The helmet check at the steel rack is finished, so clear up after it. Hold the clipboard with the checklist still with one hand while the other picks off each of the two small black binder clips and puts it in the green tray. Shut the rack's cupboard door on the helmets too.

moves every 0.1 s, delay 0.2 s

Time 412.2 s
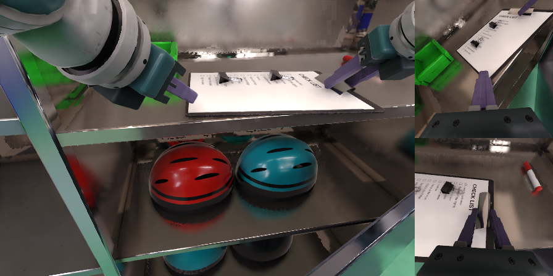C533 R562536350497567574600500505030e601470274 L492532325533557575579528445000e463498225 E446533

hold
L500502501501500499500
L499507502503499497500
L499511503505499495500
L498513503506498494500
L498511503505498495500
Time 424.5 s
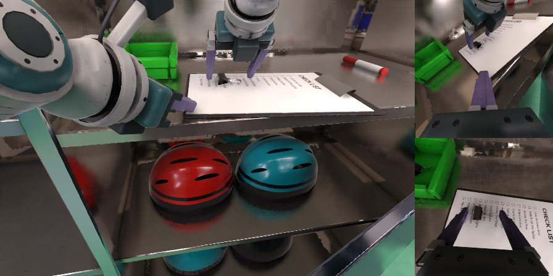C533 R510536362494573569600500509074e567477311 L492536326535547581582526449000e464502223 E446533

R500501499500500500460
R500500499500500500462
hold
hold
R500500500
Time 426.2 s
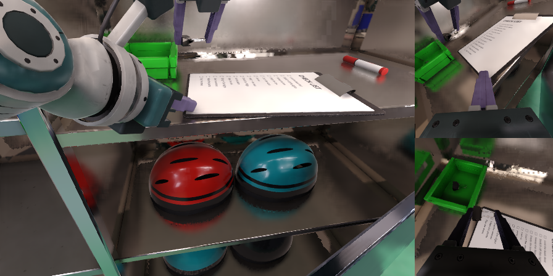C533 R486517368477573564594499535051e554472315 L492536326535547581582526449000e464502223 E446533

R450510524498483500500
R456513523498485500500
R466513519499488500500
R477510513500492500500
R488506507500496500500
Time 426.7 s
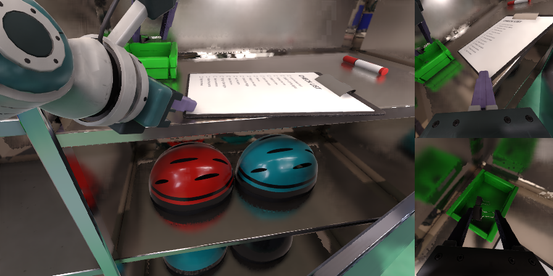C533 R464521378462576553581500558051e533474315 L492536326535547581582526449000e464502223 E446533

hold
hold
hold
hold
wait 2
R501501500
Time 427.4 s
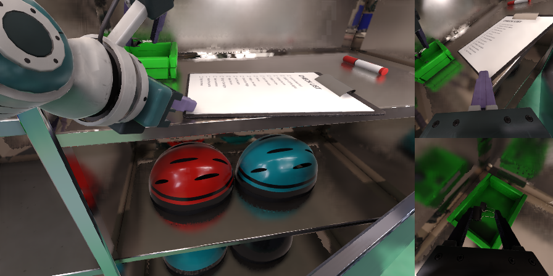C533 R461522380460576551579500561051e528475314 L492536326535547581582526449000e464502223 E446533

hold
R500501500
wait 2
R500509499
R500518499
R500526499
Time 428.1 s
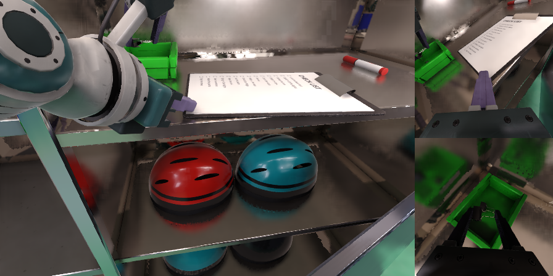C533 R461522380460576551579500561051e528475314 L492536326535547581582526449000e464502223 E446533

R500527499
R501525499500499499500
R501521499501499499514
R500513499
R500506499500500500500
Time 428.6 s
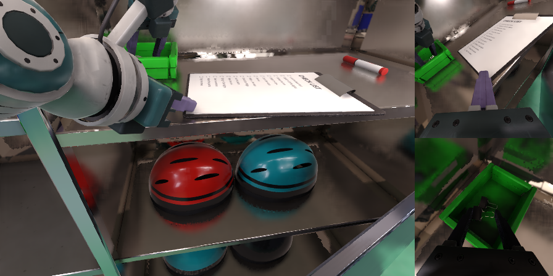C533 R461533380460576551579500561051e527481313 L492536326535547581582526449000e464502223 E446533

hold
R501499499500500500496 L500503498
R500489499 L499498498
R502477499500500500493 L499491498498500501500
R508464497 L499481494497501500500
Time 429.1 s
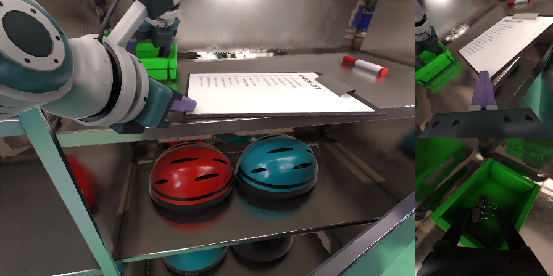C533 R461535380460576552579499561065e527481313 L492536326535547581582526449000e464502223 E446533

R520460495500501500500e531478509 L499477487497503500500
R537473489500502500497e549482509 L498484474495505499500
R551491483499503500494 L497495463494507499500e470501479
R559503480499503499500 L497502456493509498500
R561505480500503499500 L498504454492509498500
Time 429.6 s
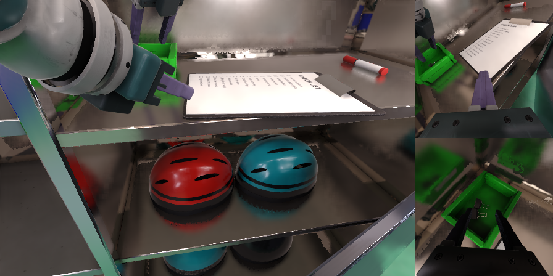C533 R470521377461576553580499560052e544473316 L491529320538552577580523445000e455501218 E446533

R560506480500503499500 L498505455492509498500
R561505480499503500500 L497505454492509499500
R562505480499504500500 L497505454492509499500
R561505480500505500497 L497504454492509499500
R562506480501508500500 L497504454492509499500
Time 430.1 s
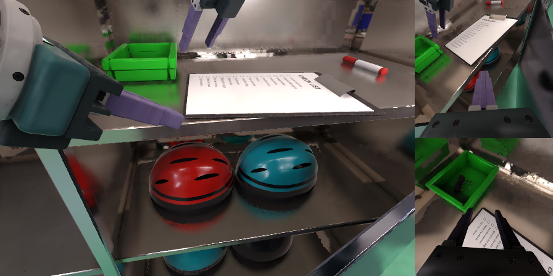C533 R498523368464575555583499556052e572473309 L489531299549559564572514432000e444503206 E446533

R562507480502510501500e545499463 L497505454493509500500
R562508480503514501500e540501459 L497505454493509500500e485495475
R561507481503517502500e535502457 L497505454493509501500
R561507481504519502500e531501456 L496504454492508501500
R562508480505520502500e527502454 L496504456492508501500
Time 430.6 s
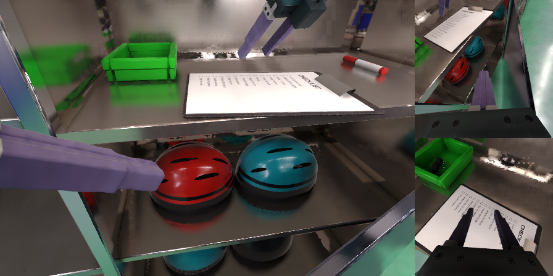C533 R527525358472573563591499542049e593473291 L488533277556566550563506422000e436501194 E446533

R561508480505520501500e522505452 L496504460493508501500e495498487
R556507482505519501500e516507455 L497503466495507501500e494495481
R545505486504516501500 L498503474496505501500e496495484
R532504489503512501500e506501475 L498502481497503501500
R518503494e502498488 L499501490
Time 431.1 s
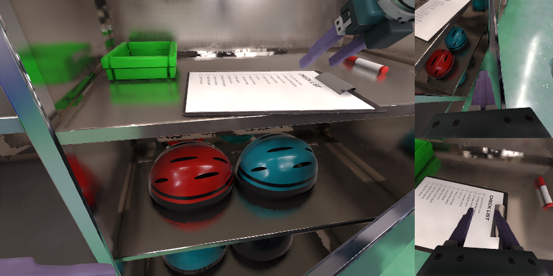C533 R555528349491566574599499512049e603475270 L486534259560571537553499415000e433499184 E446533

Re500497497
hold
hold
hold
hold
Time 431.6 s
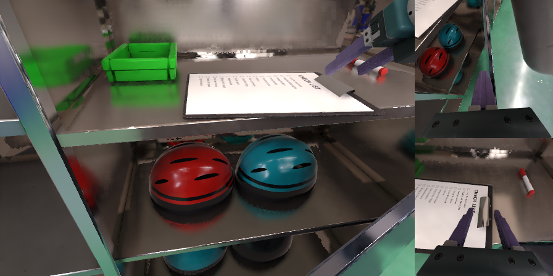C533 R561529347497565576600500505049e603475266 L485535255560573534552497414000e432499182 E446533

hold
R500499501
hold
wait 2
R499508503
R499516507500501500471
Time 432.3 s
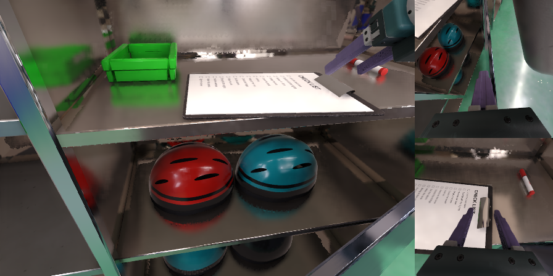C533 R561529348497565576600500505049e603475267 L485535255560573534552497414000e432499183 E446533

R499521509
R499519508
R500513505
hold
hold
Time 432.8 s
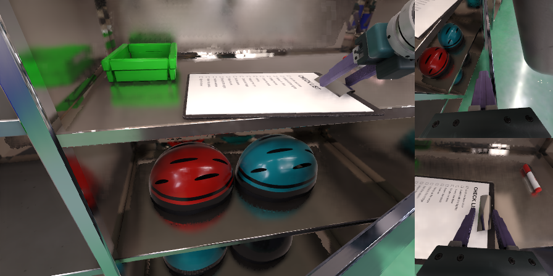C533 R561536351497565576600500504031e602479271 L486535255560573534552497414000e432499183 E446533

hold
R504501508
R508501517500501500500e498500508
R512501525e497500511
R514501527e496498513
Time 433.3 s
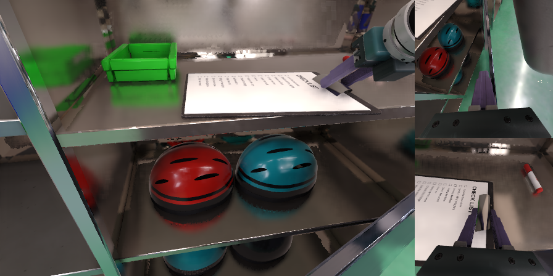C533 R562536354497565576600500504030e602478273 L486535255560573534552497414000e432499183 E446533

R515501528500501500500e495496515
R515501528e494497516
R514501528500502500500e494497516
R514501528e493497517
R514501528e492498517
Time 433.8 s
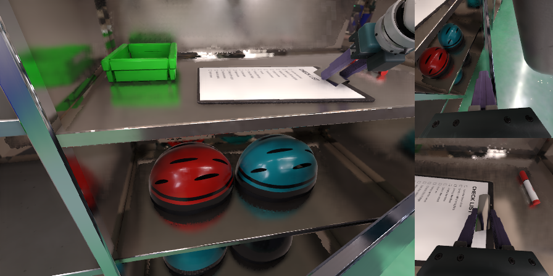C533 R568536367498565576600500503030e599477279 L486535255560573534552497414000e432499182 E446533

R515501528e491499518
R515502528500501499500
R514502528
R515502528500502499500
R515502528
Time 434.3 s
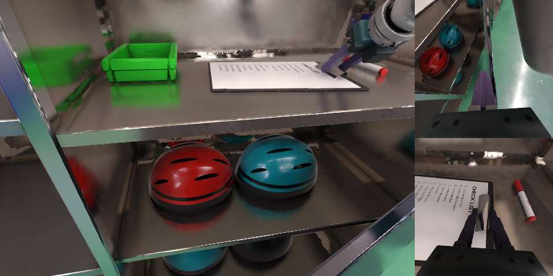C533 R574536380498565576600500502030e595475288 L486535255560573534552497414000e432499182 E446533

R515502528
R514502527
R513502524
R511501520500501499500
R508501513
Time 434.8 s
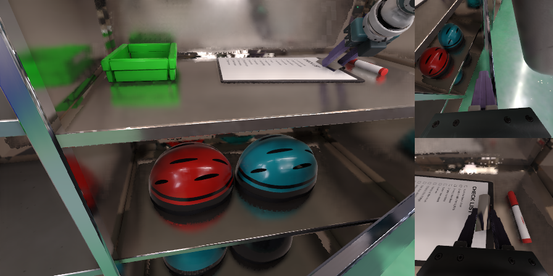C533 R580536393499565576600500501030e587473298 L486535255560573534552497414000e432499182 E446533

hold
hold
R501501501
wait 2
R501501501500501499520
hold
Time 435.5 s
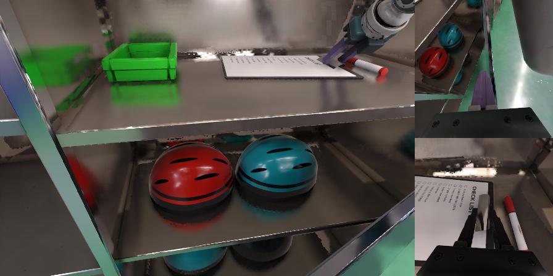C533 R582536396500565576600500500030e584473301 L485535255560573534552497414000e432499183 E446533

hold
hold
hold
hold
hold
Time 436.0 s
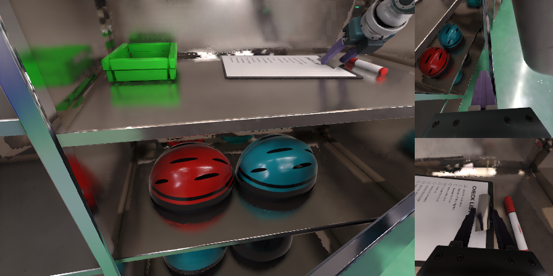C533 R582537396501565576600500500047e584473301 L486535255560573534552497414000e432499183 E446533

hold
R500495500500500500509 L501500497500500499500
R499485500 L503499492500498498500
R491477496499499500514 L505498484501496496500
R477473490499498500500e513495488 L507496476501494495500
R463476483499496500515e513496487 L508499472501494493500
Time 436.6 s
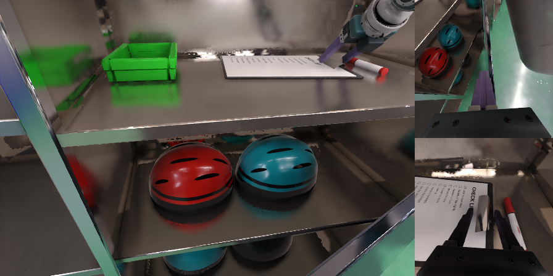C533 R582533396501565576600500499050e586472299 L486534253561572535553497415000e432500179 E446533

R453481478499495500500e511498488 L508504471501494493500
R449487476499495500505 L507512476501495494500
R447490475498495500500 L505519484500497496500
R446491475498495500504 L503524493500498498500
R445492474498494500500 L501527498
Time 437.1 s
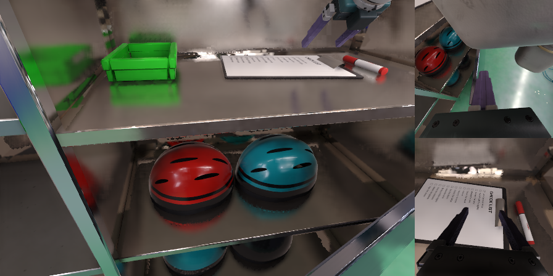C533 R563524388496566575600499506074e590470295 L489536241563565542560493420000e435502163 E446533

R446492474498494500500 L500524499500500500500
R447492474497494500500 L499518500
R447492474497494500500 L499512500
R449492475498495500500
R457493479498496500500
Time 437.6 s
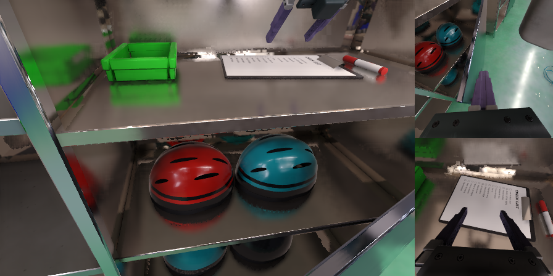C533 R538519376490569572599499514078e586470298 L490547240564564542560492421000e437505161 E446533

R468495485499497500500
R480497491499497501500
R490499495
hold
R499500500500500500500
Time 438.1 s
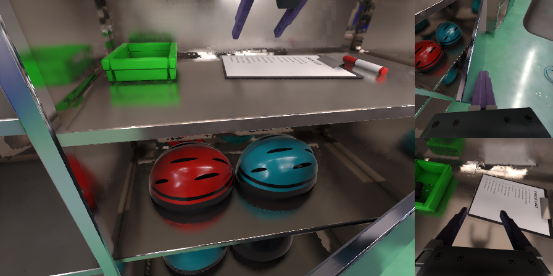C533 R522517368486570570598499520078e581471303 L490547240564564542561492421000e437505161 E446533

hold
hold
L497500506
L494500512500499500500
L491499518500498500500
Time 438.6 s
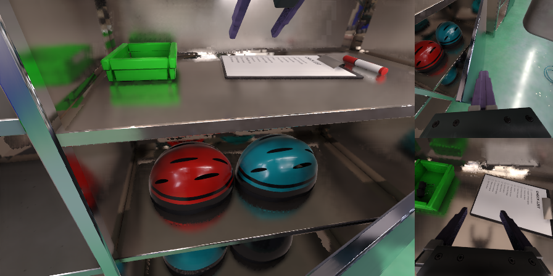C533 R522517367486570570598500520078e581471303 L490547240564564542561492421000e437506162 E446533

L489500520500497500500
L488500522500495500500
L488500524500494500500
L487500527500493500500
L487500529500493500500
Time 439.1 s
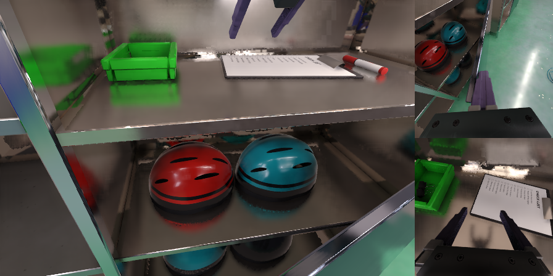C533 R522517367486570570598500520078e581471303 L485547249562564545564492424000e437507168 E446533

L486500532500493501500
L486500532500492501500
L486500531500492501500
L486500530500492500500
L486500531501492500500
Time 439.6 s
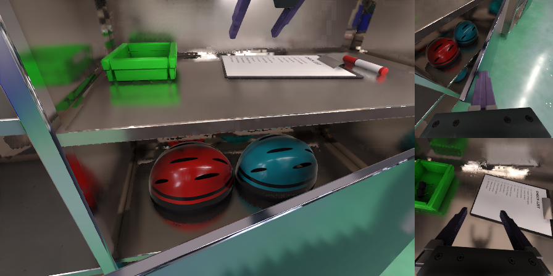C533 R522517367486570570598499520078e581471303 L479547263556565552573492432000e437508178 E446533

L486500531501492500500
L486500531501492500500
L487499530500492500500
L488500529500493500500e503495522
L490500528500493501500
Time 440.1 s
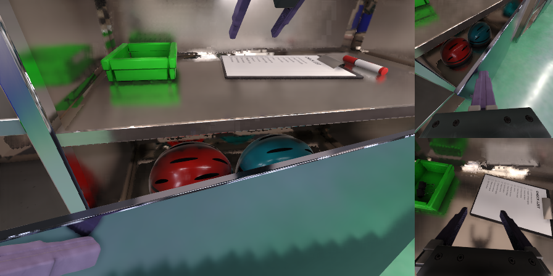C533 R522517367486570570598499520078e581471303 L473547278550564559580492441000e439508188 E446533

R500500500 L492500526500494501500
L493500525500494500500
L493500525500494500500
L493500524500494500500
L494499522500494501500
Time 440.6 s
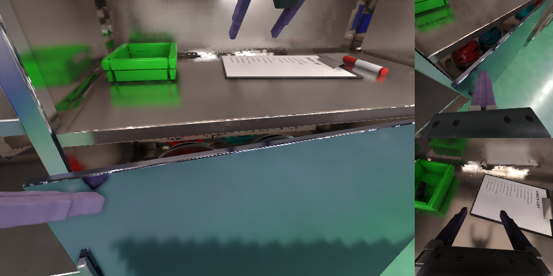C533 R522517367486570570598499520078e581471303 L468548290544564563586491450000e442507198 E446533

L495500521500494500500
L495500520501494500500
L495500520501494500500
L495500519500495501500
L496500517500496501500
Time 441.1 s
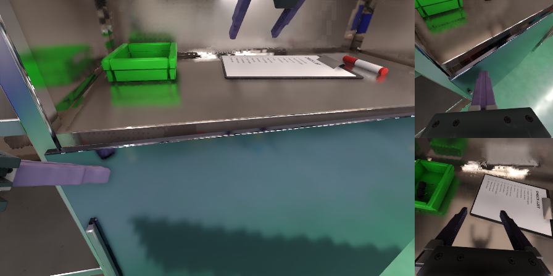C533 R522517367486570570598499520078e581471303 L466548301538564567590491458000e445505206 E446533

L498500511500497500500
hold
L499500500
hold
hold
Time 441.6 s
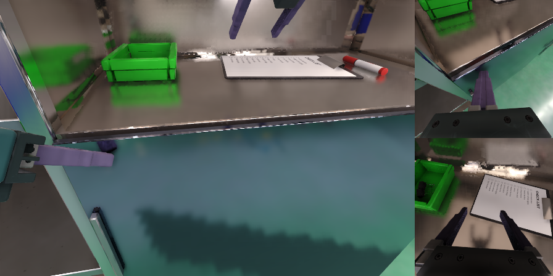C533 R522517367486570570598499520078e581471303 L465548306534564569592492462000e448504210 E446533

L501497493500501500540
L503495486499501500540
L503493480498502499540
L504492479498502499540
L504492479499503498540
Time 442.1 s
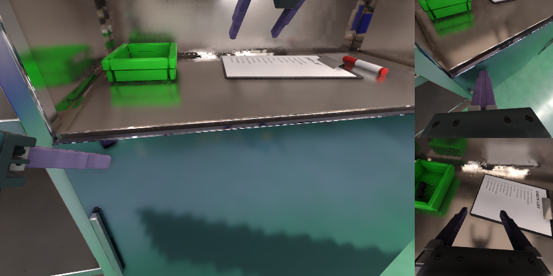C533 R522517367486570570598500520078e581471303 L465546302535565568592491461000e445504206 E446533

L504492479499502499540
L504492479498502498540
L503492479498502499540
L503492481498503499540
L503494483499502499536
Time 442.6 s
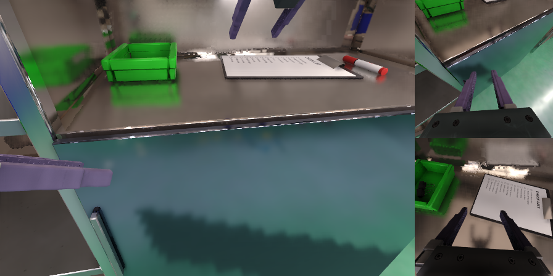C533 R522517367486570570598500520078e581471303 L467542292538566565590488459044e440505198 E446533

L502496490
hold
hold
hold
hold
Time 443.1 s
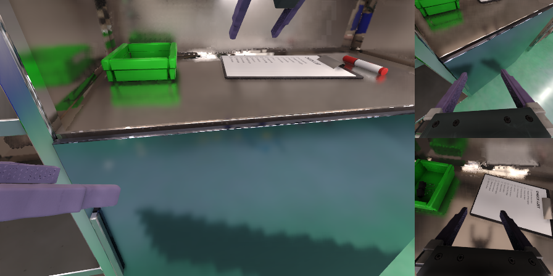C533 R522517367486570570598500520078e581471303 L468540288540566564590487457080e438504194 E446533

hold
hold
hold
hold
hold
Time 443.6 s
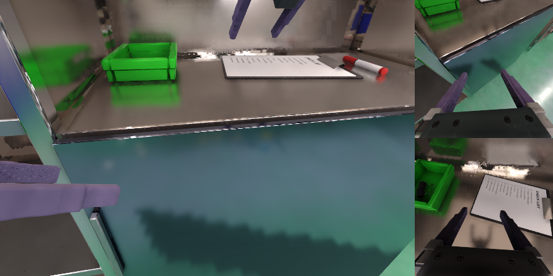C533 R522517367486570570598500520078e581471303 L468540288540566564590487457080e438504194 E446533

hold
hold
hold
hold
hold
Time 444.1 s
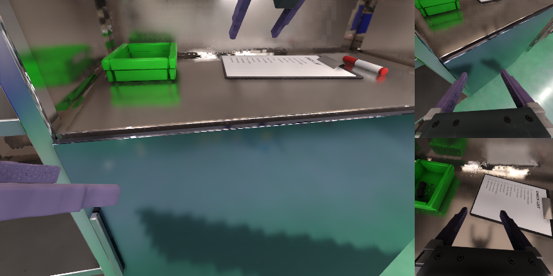C533 R522517367486570570598500520078e581471303 L468540288540566564589487457080e438504194 E446533

done
